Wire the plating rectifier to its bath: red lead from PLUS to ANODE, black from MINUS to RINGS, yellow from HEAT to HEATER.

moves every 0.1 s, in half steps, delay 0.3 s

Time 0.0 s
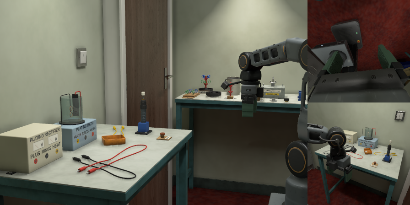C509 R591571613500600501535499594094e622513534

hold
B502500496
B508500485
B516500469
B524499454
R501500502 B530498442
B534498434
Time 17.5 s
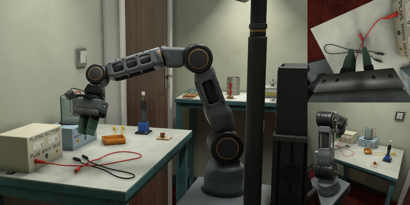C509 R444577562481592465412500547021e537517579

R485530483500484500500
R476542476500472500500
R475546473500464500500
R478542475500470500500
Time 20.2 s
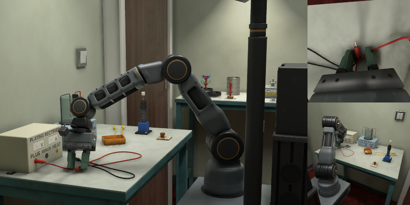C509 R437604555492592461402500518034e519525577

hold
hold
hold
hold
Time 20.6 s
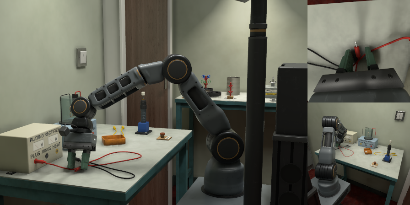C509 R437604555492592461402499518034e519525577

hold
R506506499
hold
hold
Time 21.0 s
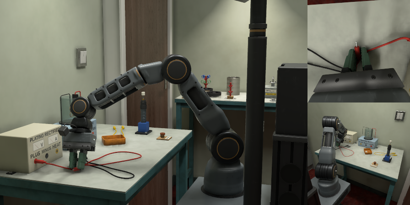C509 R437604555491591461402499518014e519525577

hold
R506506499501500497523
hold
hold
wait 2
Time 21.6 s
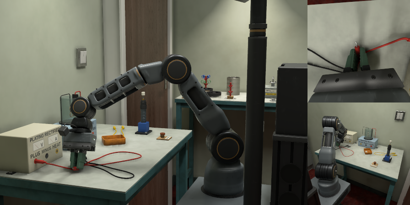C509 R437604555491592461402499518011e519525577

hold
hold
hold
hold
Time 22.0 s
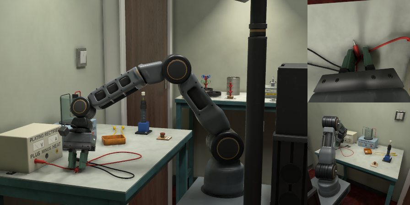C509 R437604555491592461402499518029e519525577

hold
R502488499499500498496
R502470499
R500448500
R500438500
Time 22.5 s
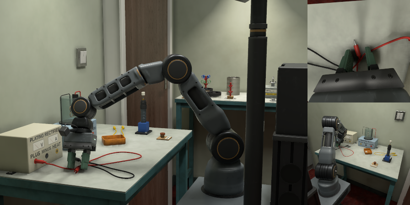C509 R437604555492592461402499518034e519525577

R500446500
R500464500
R500482500
R500494500
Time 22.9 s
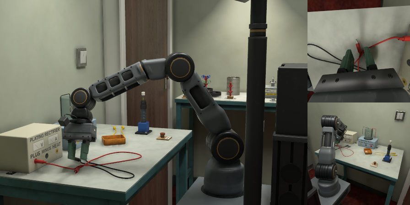C509 R437595555492592461402499518030e522523577

hold
hold
R499520498500494500500
R498542496500490500500
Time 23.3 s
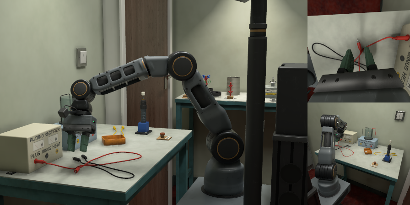C509 R437589555492592461402500518030e523523577

R498556496500486500500
R501560497500484500500
R500548500
R500532500
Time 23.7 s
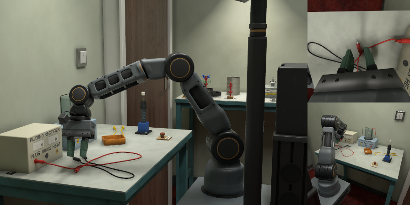C509 R437595555494592460401500513030e521524577

R500514500500500500500
R500506500
R500506500500500500470
hold
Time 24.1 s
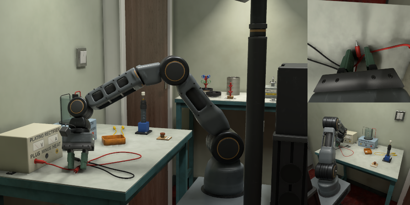C509 R437604555497592460400499507030e517527577

hold
hold
hold
hold
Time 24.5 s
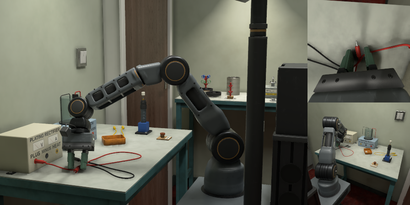C509 R437604555496592460400499507030e517526577

hold
hold
hold
hold
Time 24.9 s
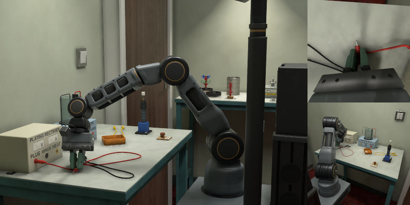C509 R437604555496592460400499507011e517527577

R504484500501502497500
R504458503501506497500
R505426511501518497500
R504406521502530499500
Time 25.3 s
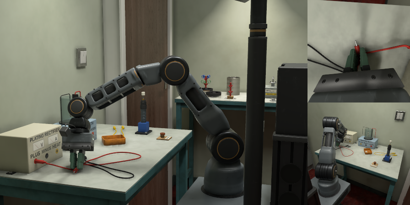C509 R437604555496592460400499507011e517527577

R509402536502540499500
R518410553501546497500
R533424577503550496500
R547434600504552494500
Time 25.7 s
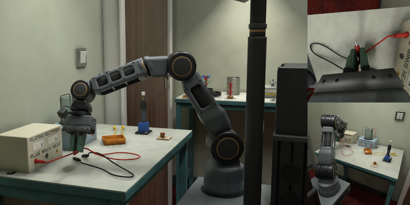C509 R437588557489592462403499524011e523523578

R512494496500494500500 B500500500
hold
R475534461500486500500
R507494505
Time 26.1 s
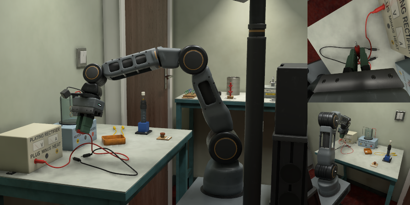C509 R441575572477592467416499554011e534518581

hold
hold
hold
R504504521500510500500
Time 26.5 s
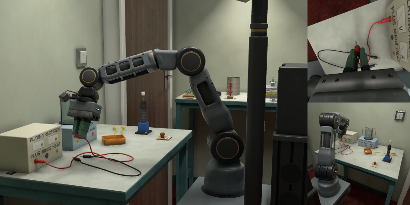C509 R438580563480591463410498543011e530519579

R508510541500522500500
R513512561500538500500
R517516572502552499500
R517516577502560499500
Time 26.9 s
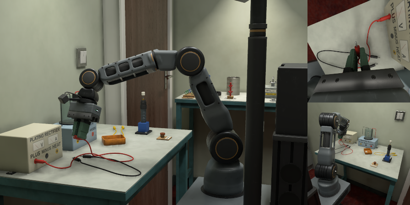C509 R438581566479591465412498547011e531519580

R516516575499564498500
R514518571499566498500
R513518570502564499500
R514516571502564499500
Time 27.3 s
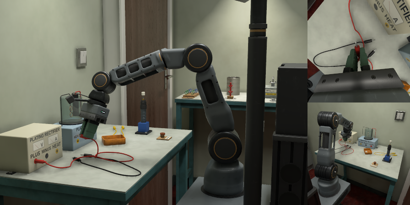C509 R442584582467591475437498578011e538516582

R515518573499566498500
R516520575499566498500
R518526574501562497500
R515542569502558499500
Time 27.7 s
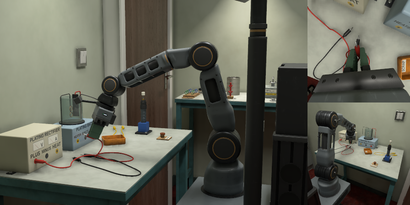C509 R445588597460591493482499598011e543515583

R509558556500550500500
R504558534500528500500
R500548513500510500510
R501526502
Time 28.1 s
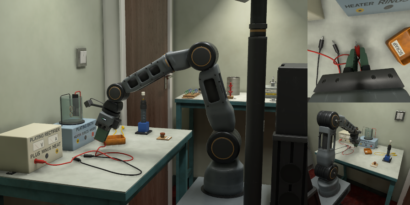C509 R449596613461592511527500596011e543515584

R500508500
hold
hold
hold
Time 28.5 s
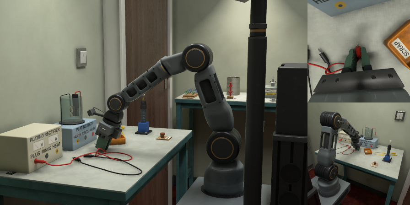C509 R449604615462592514535500594020e538517586

hold
hold
hold
hold
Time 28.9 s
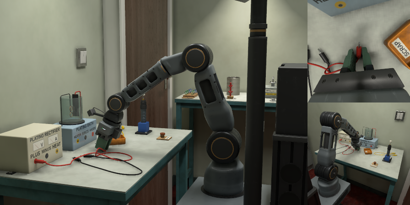C509 R449604615462592514535500594021e538517586

R500480500500500500506
R497460499500504500500
R497448499500524500500
R497450499500544500500
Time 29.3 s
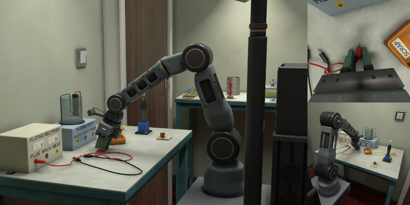C509 R449604615463592514535500594021e538517586

R499458498502546499500
R499466498502536499500
R497482499500520500500
hold
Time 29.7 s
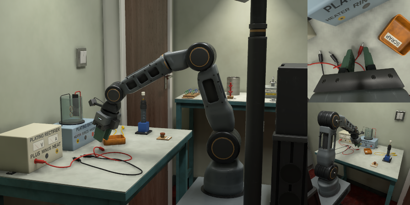C509 R449593615466592522555500584027e541516584

hold
hold
R500500500500500500493
hold
hold
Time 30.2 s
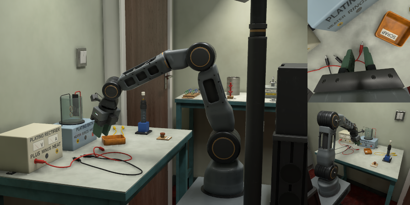C509 R449590615469592526565500576027e541515584

hold
R502502499500502500500
R504518498500514500500
R504536498500530500500
R504550500500542500500
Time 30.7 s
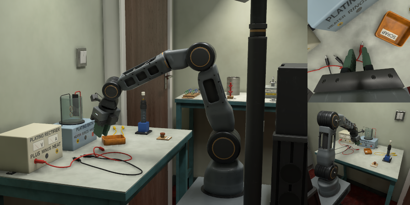C509 R449590615470592526565500576020e541515584

R506554499500546500500
R504548500500530500500
R502538499500512500480
R502520499
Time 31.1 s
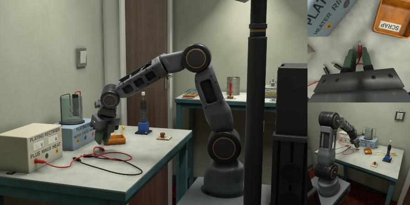C509 R450598615477592532581500558020e538517584

hold
hold
hold
hold
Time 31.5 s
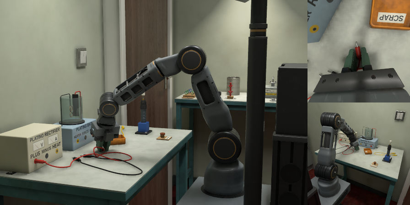C509 R450604615480592534587500550012e533518584

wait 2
R501488502500496500500
R502470508500492500500
R506456521500484500500
R509458531500474500500
R510468537500468500500
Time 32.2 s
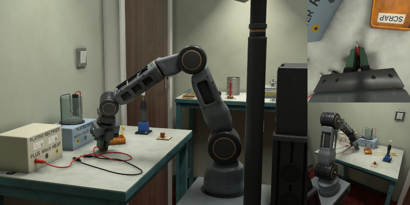C509 R450602615479592534585500552010e534518584

R512478541500464500500
R514486545500462500500
R514490545500462500500
R514494545500464500500
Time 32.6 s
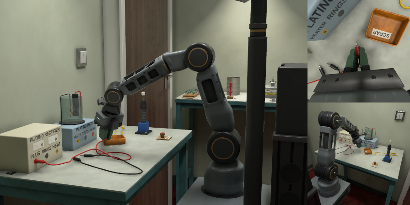C509 R452595622473592529573500568010e540516585

R513494547500464500500
R514496549500466500500
R513502547500470500500
R502514535500480500500
